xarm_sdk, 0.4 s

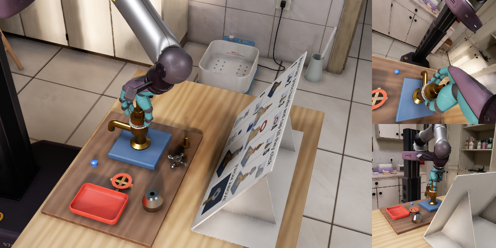R 537 -243 130, -1 0 -100, -85 52 1, 49, tips 15 14 124, 24 79 125, 6 79 125, -10 40 66, -21 39 60. Camera 860 -1102 946, -17 72 -68, 97 24 2
arm.set_servo_cartesian([536.9, -242.8, 129.8, 179.7, -0.1, -121.3])
arm.set_gripper_position(438)
arm.move_thumb(14.7, 14.4, 124.3)
arm.move_index(23.6, 78.6, 125.4)
arm.move_middle(6.0, 79.2, 125.1)
arm.move_ring(-10.0, 40.4, 65.8)
arm.move_little(-21.2, 38.8, 59.9)

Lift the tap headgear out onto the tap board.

arm.set_servo_cartesian([537.0, -242.7, 130.0, 179.7, -0.2, -121.8])
arm.set_gripper_position(340)
arm.move_thumb(14.7, 19.4, 124.3)
arm.move_index(23.6, 72.7, 125.4)
arm.move_middle(6.0, 73.3, 125.1)
arm.move_ring(-9.7, 40.2, 65.3)
arm.move_little(-20.9, 38.7, 60.0)
